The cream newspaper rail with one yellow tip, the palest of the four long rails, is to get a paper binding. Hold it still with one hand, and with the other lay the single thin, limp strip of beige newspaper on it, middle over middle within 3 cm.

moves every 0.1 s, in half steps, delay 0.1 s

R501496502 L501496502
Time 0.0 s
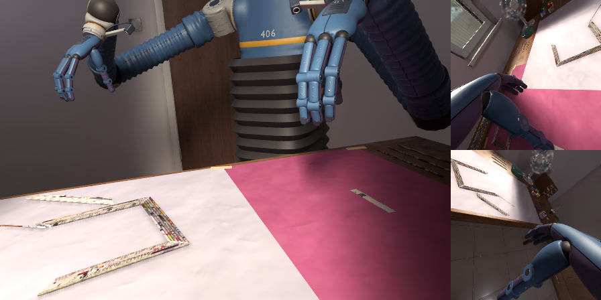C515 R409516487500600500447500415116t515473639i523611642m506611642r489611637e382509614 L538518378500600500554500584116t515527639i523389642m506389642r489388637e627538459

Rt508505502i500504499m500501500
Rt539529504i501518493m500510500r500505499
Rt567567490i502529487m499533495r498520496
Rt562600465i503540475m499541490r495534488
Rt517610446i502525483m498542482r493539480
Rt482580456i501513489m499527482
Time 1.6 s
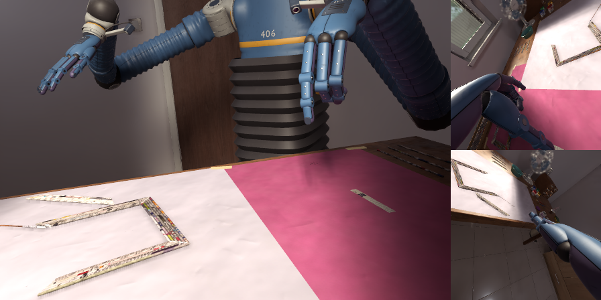C515 R409516487500600500447500416031t562620583i527661611m504672617r482663612e382509614 L538518378500600500554500584087t515527639i516389642m505461601r490463601e627538459

Lm500501495
Lr500500498
Le515488494
Le541466485
Le558448478
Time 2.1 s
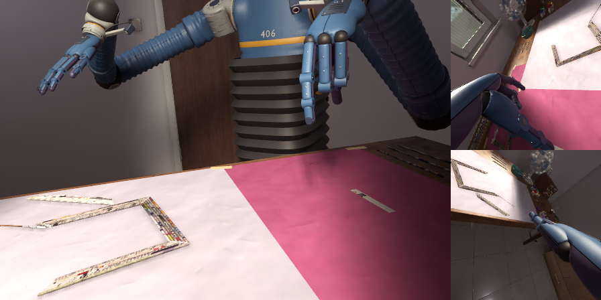C515 R409516487500600500447500416031t562620583i527661611m504672617r482663612e382509614 L537519378500600500554500584085t515527639i515389642m506466581r491469571e628537458

Le560442477
Le559440480
Le553438481
Le549436482
Le543436482
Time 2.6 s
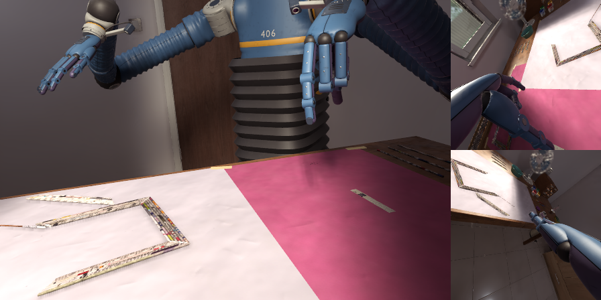C515 R409515487500600500447500416031t562620583i527661611m504672617r482663612e382509614 L538519378501600500554500584085t515527639i515389642m506466581r491469571e644522453

L501496502e539438483
Le535438484
Le526450489
hold
hold
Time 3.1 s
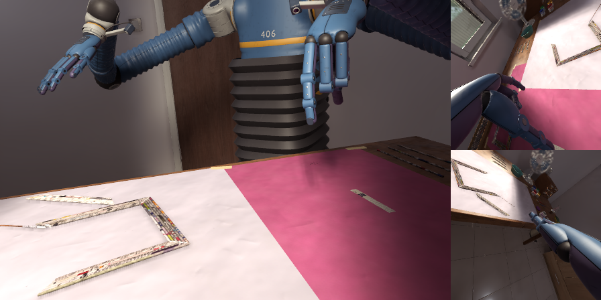C515 R409516487500600500447500415031t562620583i527661611m504672617r482663612e382510614 L538519378501600500553500584085t515527639i515389642m506466581r491469571e655506449

hold
hold
R503504495 L503502503500496500500t500499500i500501500
R504514484499500502500 L510508506500490500500t500496502i500505500
R509532464498502507500 L519518507500480500500t500493502i500508500
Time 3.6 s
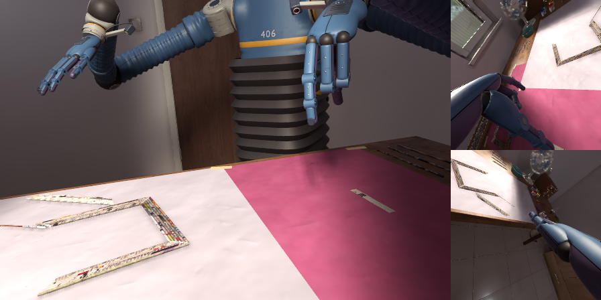C515 R410516486500600500447500415031t562620583i527661611m504672617r482663612e382510614 L538519378500600500552500585084t515527639i515390642m506466581r491469571e656505450

R513544449496502509500 L525526508500472500500t500490502i500510500
R516556438497502511500 L527534509502466499500t500489501i500510500
R517560433497502511500 L530536511502464499500t500491503i500511500
R518562431497504511500 L530536511502464499500t500488501i500511500
R516560429495504512500e535538439 L532534510502464499500t500489500i500511500
